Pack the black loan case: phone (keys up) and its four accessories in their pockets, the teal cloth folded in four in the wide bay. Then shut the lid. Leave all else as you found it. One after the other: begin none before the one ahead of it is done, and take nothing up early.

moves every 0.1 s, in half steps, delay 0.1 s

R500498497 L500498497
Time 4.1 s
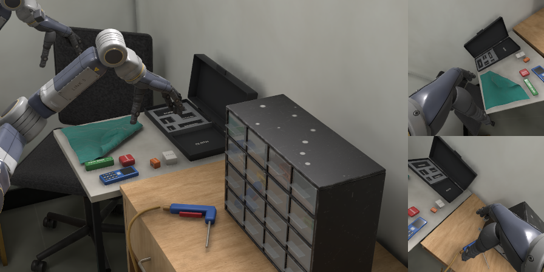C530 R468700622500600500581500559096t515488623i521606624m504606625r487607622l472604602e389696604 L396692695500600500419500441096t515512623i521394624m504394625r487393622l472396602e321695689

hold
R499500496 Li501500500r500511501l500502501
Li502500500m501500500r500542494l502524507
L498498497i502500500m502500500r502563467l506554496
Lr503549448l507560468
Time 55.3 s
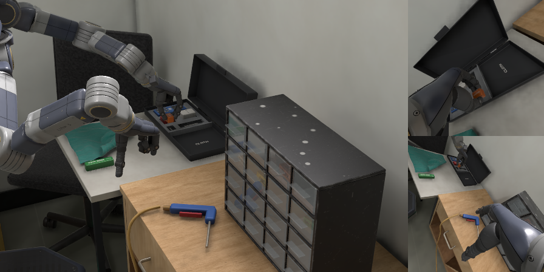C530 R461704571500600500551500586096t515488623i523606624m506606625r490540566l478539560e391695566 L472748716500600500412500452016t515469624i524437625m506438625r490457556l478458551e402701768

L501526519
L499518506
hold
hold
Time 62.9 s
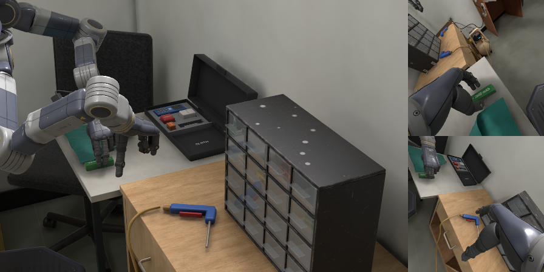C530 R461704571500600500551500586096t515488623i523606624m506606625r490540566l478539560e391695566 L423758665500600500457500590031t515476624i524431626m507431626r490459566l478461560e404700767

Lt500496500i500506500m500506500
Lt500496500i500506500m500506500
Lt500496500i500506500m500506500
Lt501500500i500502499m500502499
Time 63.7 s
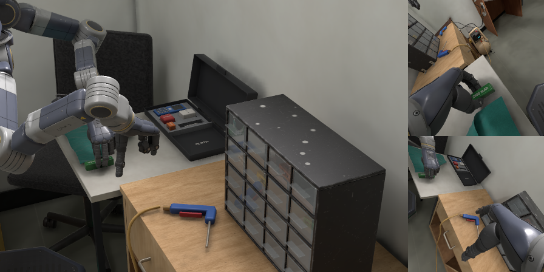C530 R461704571500600500551500586096t515488623i523606624m506606625r490540566l478539560e391695566 L423760665500600500457500590018t515471624i524438625m506438625r490460564l479461558e403701767

L497496502t501483495i499509497m500509497r500500497l501499497
L497484502
L500468503r500500497l500500498
L505448507
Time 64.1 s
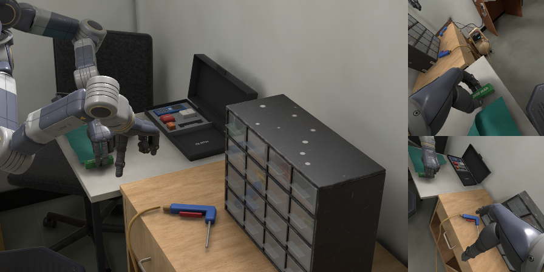C530 R461704571500600500551500586096t515488623i523606624m506606625r490540566l478539560e391695566 L423757665500600500457500590017t515471624i524439625m507439626r491460560l479460554e404700767

L514436517t502483495m499509496r499500497l500500498
L537452540e502458530
L558476562500498500500e488466542
L570492576r500499498l500499499e479476544
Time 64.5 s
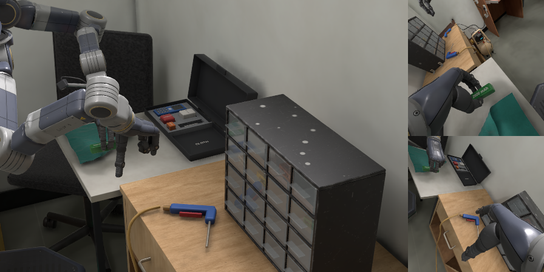C530 R461704571500600500551500586096t515488623i523606624m506606625r490540566l478539560e391695566 L429747671500600500457500590017t515471624i524439625m506439626r490460558l479460552e405694771

L574498578500498500500e479484539
L574500578e480490531
L574498578r500498499l500499499e482498523
L574498578e485498517
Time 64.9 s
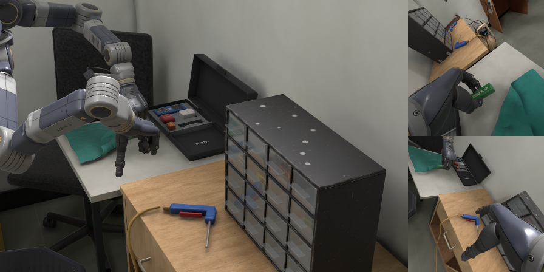C530 R461704571500600500551500586096t515488623i523606624m506606625r490540566l478539560e391695566 L445747688499600500456500590017t515471624i524439625m506439626r490459556l478459551e400690780

L573500576500498500500
L574498578
L574498578
L573498576502498499500e509498492
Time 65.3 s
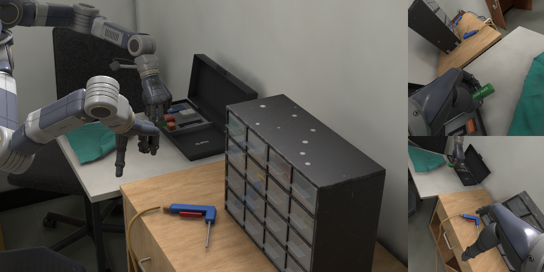C530 R461704571500600500551500586096t515488623i523606624m506606625r490540566l478539560e391695566 L464747706499600500455500589017t515471624i524439625m506439626r490457556l478458551e397691782

L573498576e514496485
L574498578e520494479
L570502576e528492471
L561506567500498500500
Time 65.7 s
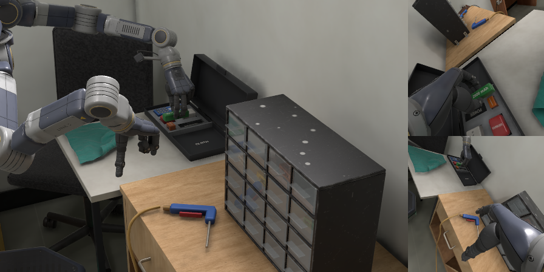C530 R461704571500600500551500586096t515488623i523606624m506606625r490540566l478539560e391695566 L479747721499600500454500589017t515471624i524439625m506439626r490457556l478458551e400690779

L548512552
L529522531
L510526515
L500518507
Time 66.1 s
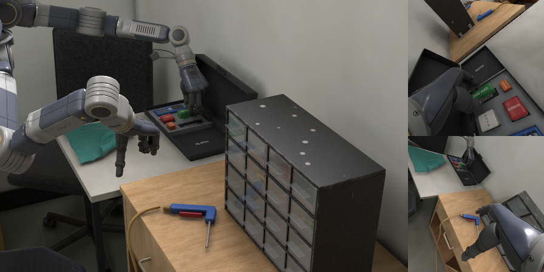C530 R461704571500600500551500586096t515488623i523606624m506606625r490540566l478539560e391695566 L488751730499600500453500589017t515471624i524439625m506439626r490457556l478458551e405690773

hold
hold
hold
L498506501497500495500
L498512501492500491500
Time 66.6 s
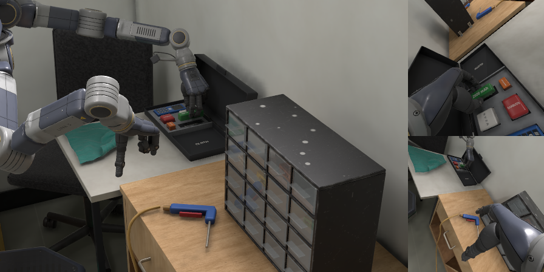C530 R461704571500600500551500586096t515488623i523606624m506606625r490540566l478539560e391695566 L489753730499600500453500588017t515471624i524439625m506439626r490457556l478458551e405692772

L497514502490500490500
L497514502490500490500
L497512502493500493500
L497508502
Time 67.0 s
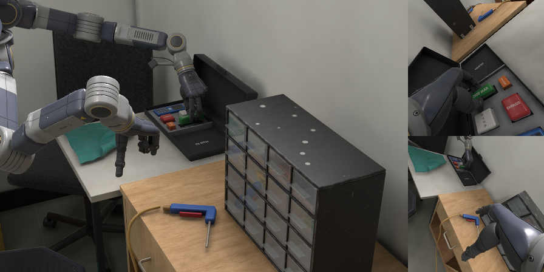C530 R461704571500600500551500586096t515488623i523606624m506606625r490540566l478539560e391695566 L489756730506600494454508588017t515471624i524439625m506439626r490457556l478458551e402696773

L493504505
L490500502501500502500
L493502500508500509500
L500504497515502514500
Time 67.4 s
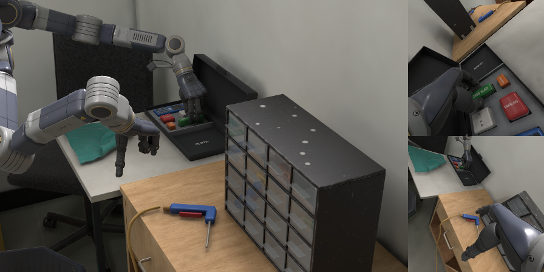C530 R461704571500600500551500586096t515488623i523606624m506606625r490540566l478539560e391695566 L488757730507600493454510588017t515471624i524439625m506439626r490457556l478458551e401698774

L502506496512500511500
L502504499
L498500501500500500500
hold
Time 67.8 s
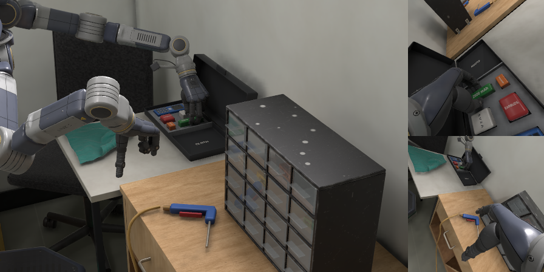C530 R461704571500600500551500586096t515488623i523606624m506606625r490540566l478539560e391695566 L489759730499600500453499588017t515471624i524439625m506439626r490457556l478458551e405694770

hold
hold
hold
hold
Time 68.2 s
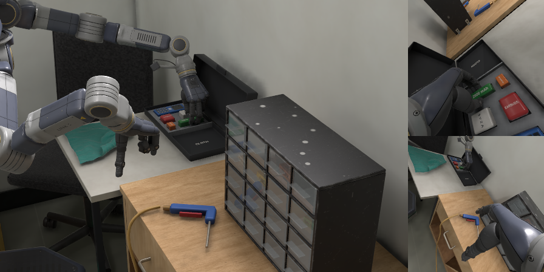C530 R461704571500600500551500586096t515488623i523606624m506606625r490540566l478539560e391695566 L488759730499600500454500589017t515471624i524439625m506439626r490457556l478458551e405694770

R491502516500498500500t500508501i500489501m500492500e493500497 L497500502t501491498i499505499m500504499
R483506531500494500500t500512501i500485501m500488500e478502493 L497502502t500501500i500501500m500501500
R471514552499488498500t500513501i501487500m500488500e465502488 Lt500501500i500499500m500499500
R463522572500484500500t500512500i501489500m500488500e455504488 L497498502t500502500i500497500m500497500
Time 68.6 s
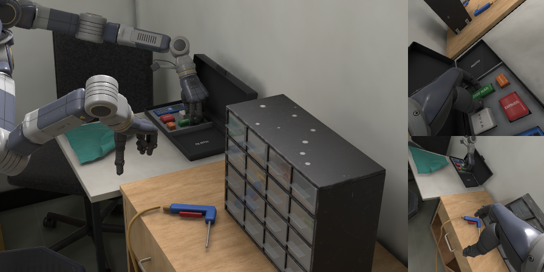C530 R459705575500600500548500588082t515498624i523592625m506597625r490540566l478539560e389695565 L489759730500600500454500589020t515473624i524438626m507438626r490457556l478458551e405695769

R457526586500482500500t500513500i500488500m500488500e453504489 L497486502t500503500i500496500m500496500
R455528592502480499500t500512500i500488500m500488500e464516498 L497468502
R451528595503480500500t500512500i500495500m500488500e480532509 L493448500t500501500i500496500m500496500r500502502l500501501e501472519
R451528595503480500500t500503500i500495500m500495500e490538517 L485438496t500494500i499506500m500506499r500502510l501503509
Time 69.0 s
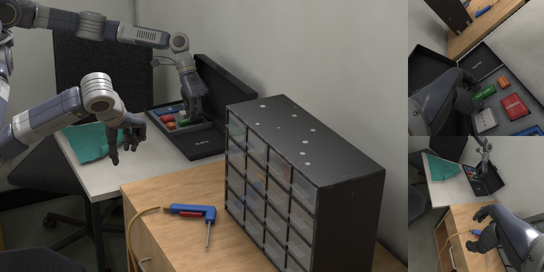C530 R449713597500600500533500594049t515515624i524578625m506579625r490540566l478539560e378699564 L488753730500600500454500589027t515475624i524434626m507433626r490458556l478459551e405692772

R451528595500480500500t500502500m500495500e494538519 L460448484500502500500t500488500i499506500r500502510l501502509
R453528594500480500500t500503500e497536519 L430470473t500494500i499507500
R453528594500480500500e501534519 L409488468500502500500t500495500i500505500m500504500
R453528594502480499500t500502500e505532521 L403498463t501498499i500503499m500501500
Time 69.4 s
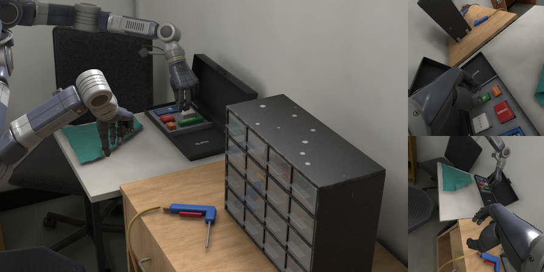C530 R441718615500600499520501598042t515518624i524575625m506575625r490540566l478539560e377705567 L478745726500600500455500589012t515467625i523440626m507440625r490460566l479461560e400689780

R453530594503480500500t500503500i500498500m500498500e508530521 L402502461498504501500t501492498i500504498m500503499r500500498l500500498
R455530592501480502500t500501500i500499500m501500500e513526522 L401502459t500499500i500501500m500501500r499500500l500501500
R453528594500480500500e519526523 L401502459500504500500t500497499i500502500m500502499r500500499l500500499
R453528594500480500500t500499500i500501500m500501500e523526526 L402502461500504500500t500495498i499503499m500503499r500500497l501500497
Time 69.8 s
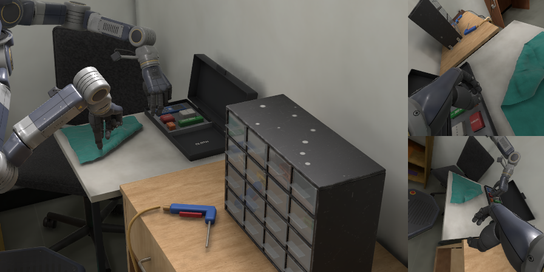C530 R430726638500600500503500600039t515520625i524573625m507574625r490540566l478539560e379713573 L454746716500600500457500590004t515462624i524444625m507443625r490460565l479461559e387691792

R453530594500480500500e527524528 L402502461500504500500t500501501i500499500m500500501r500500501l500500501
R455528592502480499500e532520529 L403502463l500500502
R454528591502480499500 L409502464500502500500i501497501r500500502l500500502
R454530591500480500500 L418502467498504501500
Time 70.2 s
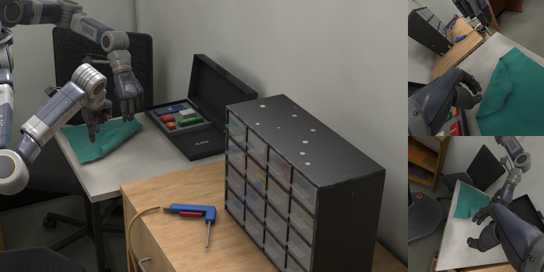C530 R421732656500600500490500599041t515519625i524574625m506575625r490540566l478539560e384716578 L436747709500600500458500591005t515463624i523444625m507443625r490460566l479461559e381692795

R455530592500480500500 L438502475
R455528592502480499500 L460500484
R453528594503482500500 L481500494
R454528591503482500500 L493500497
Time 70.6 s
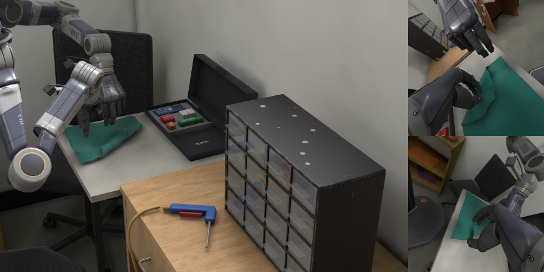C530 R412738676500600499475501597041t515519625i524574625m506575625r490540566l478539560e395721587 L424747705500600500460500591005t515463625i524443625m507443626r490460566l479461560e377694797

R457528586502482499500e551508559
R462524578502482499500
R470518558500486500500
R479512536500492500500
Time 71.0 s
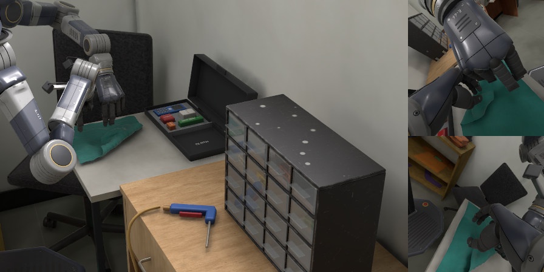C530 R402745696500600499461501592041t515519625i524574625m506575625r490540566l478539560e408723603 L424747705500600500460500591005t515463625i524443625m507443626r490460566l479461560e377694797

R490506517
R498500504
hold
hold
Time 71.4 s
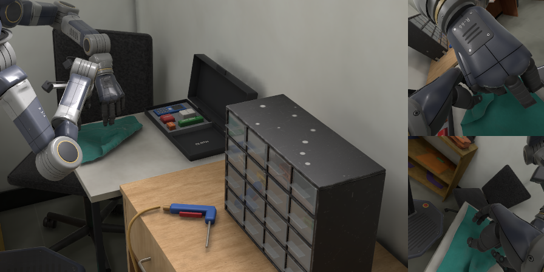C530 R401745698500600499460500592041t515519625i524574625m506575625r490540566l478539560e409723605 L424747705500600500460500592005t515463625i524443625m507443626r490460566l479461560e377694797

hold
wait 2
R498500497 L500500497
hold
R499500498
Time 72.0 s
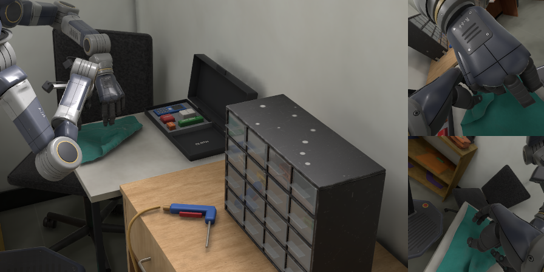C530 R401745698500600500460500592041t515519625i524574625m506575625r490540566l478539560e408723605 L424747705500600500460500592005t515463625i524443625m507443626r490460566l479461560e377694796

L497498500
hold
R499506498 L499506498
R498520497 L499518498
R498540497 L500534497
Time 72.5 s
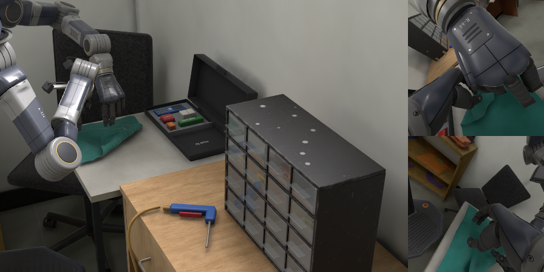C530 R401746698500600500460500592041t515519625i524574625m506575625r490540566l478539560e408723604 L424748704500600500460500591005t515463625i524443625m507443626r490460566l479461560e377694796

R499558496502500499500 L500550497502500499500
R498558494 L499550496e499518491
R498544494 L500538497
R499530498 L499528498
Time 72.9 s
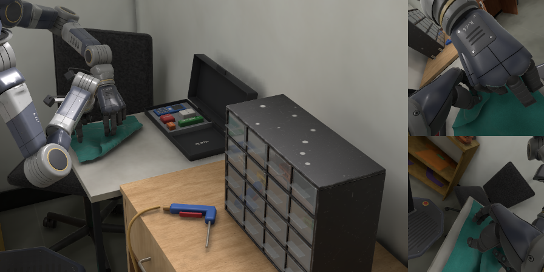C530 R401757697500600500460500592041t515519625i524574625m506575625r490540566l478539560e401727602 L424757704500600500460500591005t515463625i524443625m507443626r490460566l479461560e376698795

R499524498 L497520500
R497516500 L506512498
L520504493
L535502490
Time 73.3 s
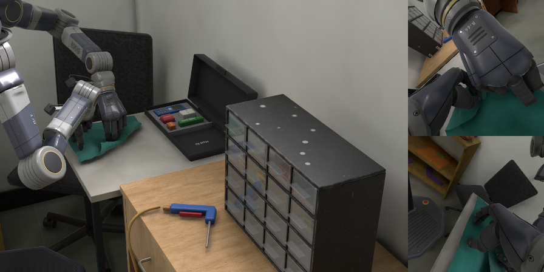C530 R401762697500600500460500592041t515519624i524574625m506574625r490540566l478539560e398727601 L425762704500600500460500591005t515463625i524443625m507443625r490460566l479461560e376700794

L547502487
L555502484t499500500m500499500
Rt501501500 L555502484
L553502485t498501500e541494474
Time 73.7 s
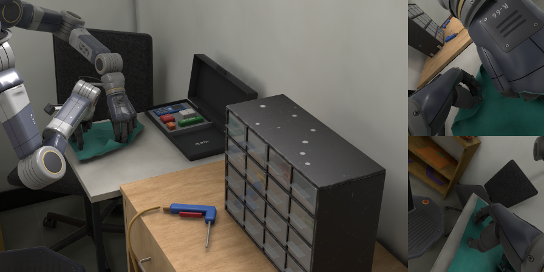C530 R401762697500600500460500592041t515519624i524574625m506574625r490540566l478539560e399727601 L436762700500600500460500592005t516463625i524443625m507443625r490460566l479461560e385701788

L553502485
Ri500501500 L556502486
Rt501501500 L556502486
L551502486t498500499
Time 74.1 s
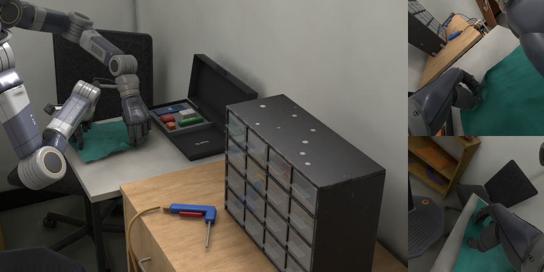C530 R401762697501600500460500592040t515519624i524574625m506574625r490540566l478539560e399728601 L446762697500600500460500591006t515464625i524444625m507443625r490460566l479461560e392700783

L542502487
Rt501501500 L529494492
L512476496
L503454500e508474509
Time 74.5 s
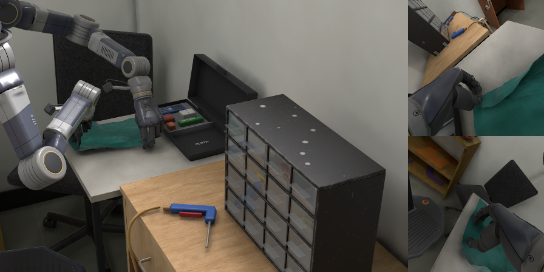C530 R401762697500600500460500592040t515519624i524574625m506574625r490540566l478539560e399728601 L455761695500600501460499592007t515464624i524443625m507442625r490460566l479461560e397699778

Rt501501500 L497434502t500500501e508462514
L494432519t501509501i500490500m500491500e497464524
L488446550t501517500i500483500m500483500
L483468577
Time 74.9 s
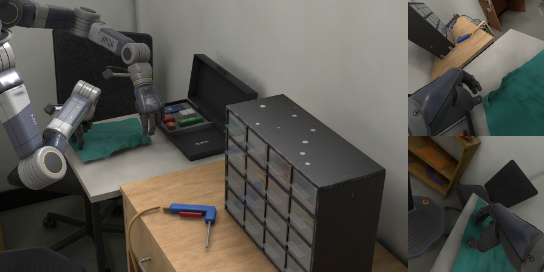C530 R401762697500600501460500592040t515519624i524574625m506574625r490540566l478539560e399727601 L455749696500600500460500591011t514466624i524440625m507440625r490460566l479461560e398693781

L481486591
Ri501500501 L482498583e448502541
Rt502501501 L487500558
L493500532
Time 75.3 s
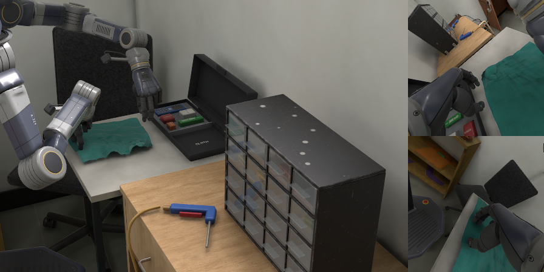C530 R401762697500600500460500592040t515519624i524574625m506574625r490540566l478539560e399728601 L452745714500600500460500591040t515481624i524426625m507426625r490460566l479461560e387692791

Ri500502500
L498500501
Rt501500500
hold
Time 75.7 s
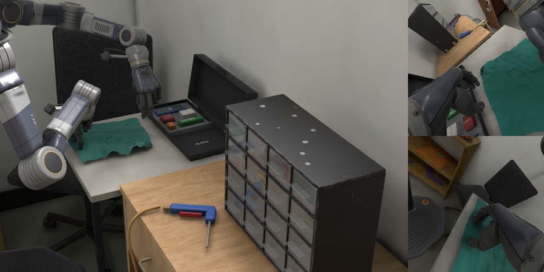C530 R401762697500600500460500592040t515520625i524574626m506574625r490540566l478539560e399728601 L451745718500600500460500592040t514481624i524426625m507425625r490460566l479461560e384693793

L500502493t501492501i500508500m500509500
L500510483t501488501i500512500m500512500
L501520470500502500500t500488500i500512500m500513500
L503526459t500493500i500506500m500502500
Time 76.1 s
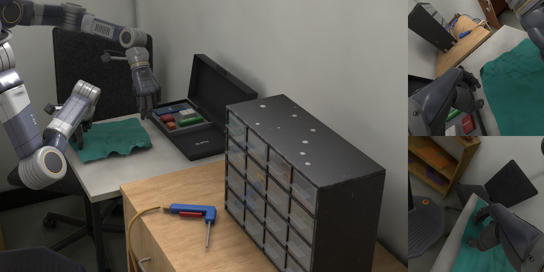C530 R401762697501600500460500592040t515520625i524574625m506574625r490540566l478539560e399728601 L451747716500600500460500592022t515472625i524435625m507435626r490460566l479461560e385693792

Rt501499499 L505528455500502500500t500495498i499503499m500503498r500500499l500500499
L504530453t500498500i500504500m500504500r500499500l501500500e526510475
L504530456499502498500t500499500i500501500m500501500e524506476
L506528459t500496499i500502499m500501499r500500499l500500499e522512472
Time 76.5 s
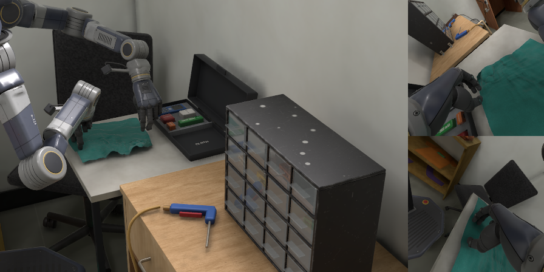C530 R401762697500600501460499592040t516519624i524574625m506574625r490540566l478539560e399728601 L452754706500600500461500592011t515467624i524441625m507440625r490460566l479461559e390696787

L507526461500502500500t499500500i500501500m500501500r500501500l500500501
L509524464t500497499i500502500m500503500r500500499l500500499
Rt500500501 L510520469t501494498i499504499m499504499r500500497l500500498
L511514470t500501500i500499500m499500500r500500501l500500501
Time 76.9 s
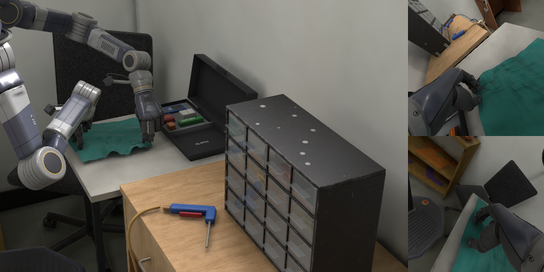C530 R401762697500600501460499592040t516519624i524574625m506574625r490540566l478539560e398728601 L455760697500600500462500593004t515463623i524444625m506443624r490460564l479461558e396699779

Rt499499501 L511508470t500499500i500501500m500501500r500500501l500500501
L513504469t499502502i500499501m501499501r500500502
L511504473t500501500
L507506478t501495499i500503499m500503499r500499498l500499498
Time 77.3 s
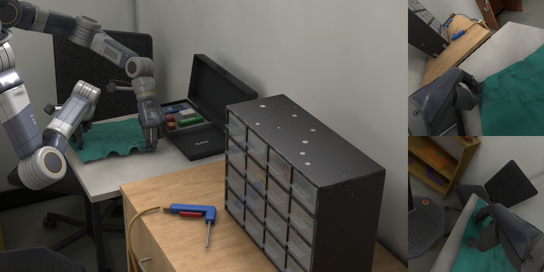C530 R401762697500600500460500592040t515520624i524574625m506574625r490540566l478539560e399728601 L457761692500600500462500593005t515463624i523443625m507443625r490460566l479461559e399700775

L508506490t500500501i500499500m499500500r500499500l500500501e511496488
L511502502t500502501i500499501r500500501
Ri500501500 L514502512t500499499i500501500m500501500r500501500l501500500
L515504514t500496498i500503499m500503499r500500497l501500497
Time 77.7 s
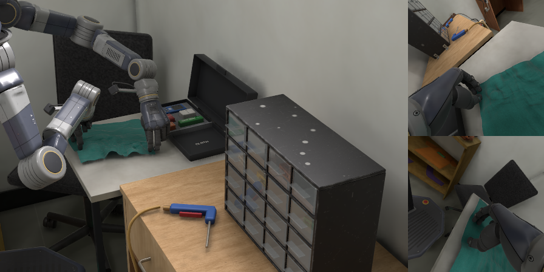C530 R401762697500600500460500592040t515520625i524575625m506574625r490540566l478539560e399727601 L460762691500600500462500593003t516462624i523445625m506443625r490460566l479461560e401699772

L511496512t500497499
L505484507t499500500m500501500r500500497l500500497
L500464503t499505502i500496501m500497501r500500502l500500502
L498446501r500500502l500500502
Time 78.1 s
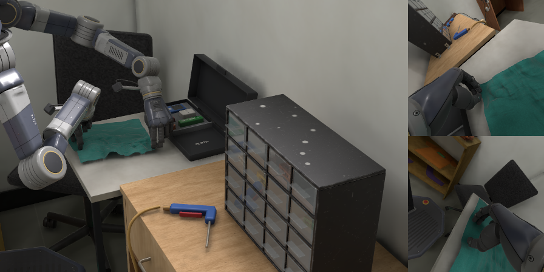C530 R401762697500600500460500592040t515520625i524575625m506574625r490540566l478539560e399727601 L461758692500600500462500593000t515461623i523446624m506445624r490460563l479461557e401698773

Rt499498500 L496438508t500503501e505464518
L491438518r500500502l500500501e498466526
L481454540t500509500i500491500m500491500l500500501e480480538
Ri500500501 L470476565t500517500i500483500m500483500
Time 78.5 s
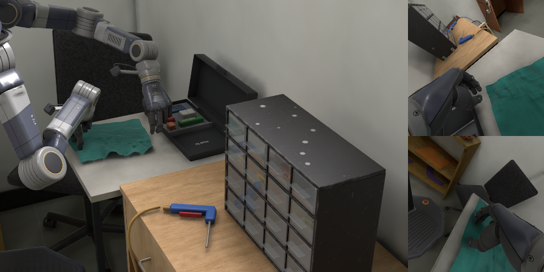C530 R401762697500600501460500592040t515520624i524575625m506574625r490540566l478539560e399728601 L460746697500600500462500593010t515466624i523441625m506441625r490460566l479461559e400692779

L463492577500500500500
L465498573
Rt500498500i500501500 L472500558e456502535
L481500540e470498523
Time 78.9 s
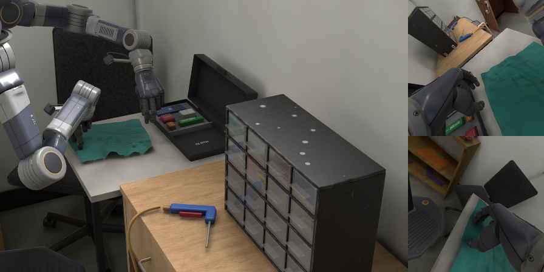C530 R401762697500600501460499592041t515519624i524574626m506574625r490540566l478539560e398728601 L453745711501600500462501593039t515480624i523426625m506426625r490460566l479461559e391693788

Rt500499500 L489500522e485498513
hold
Ri500501500 L498500501
hold
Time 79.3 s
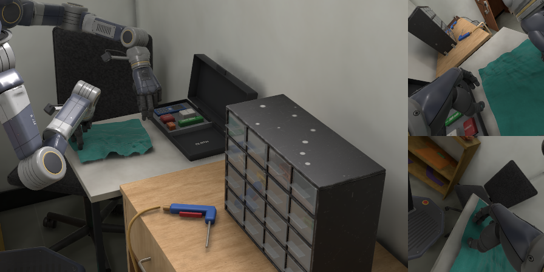C530 R401762697500600501460499592041t515519624i524574626m506575625r490540566l478539560e398728601 L452745715500600500462500593040t515481624i523426625m506426625r490460566l479461559e386693791

hold
Rt500499501 L497512492500504500500
Ri500501500 L495528486500508500500
L493548480500510500500
Rt500499500 L492560479500512500500
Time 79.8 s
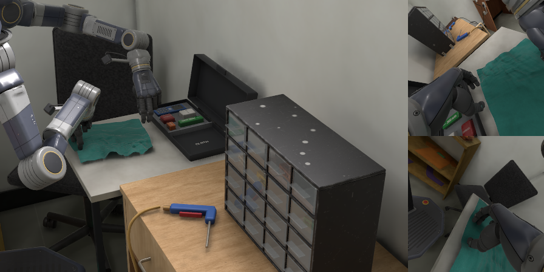C530 R401762697500600501460500592041t515519625i524574625m506575625r490540566l478539560e399728601 L451748714500600500465500594040t515481624i523426625m506426625r490460566l479461559e387695790

L494554485
L497538495e500514490
L497526500
L498520501
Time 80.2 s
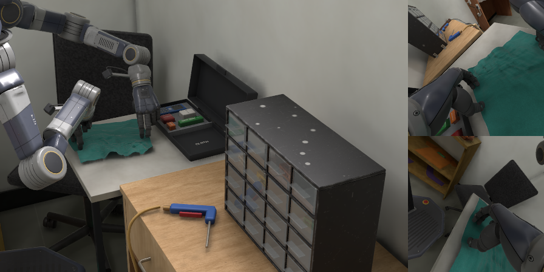C530 R401762697500600500460500592041t515519624i524574625m506575625r490540566l478539560e399728601 L450760711500600500470500595040t515481624i523426625m506426625r490460566l479461559e387700786

L499512498
Rt501499500
Rt500505500i500495500m500495500 Lt500495500i500504500m500504500
hold
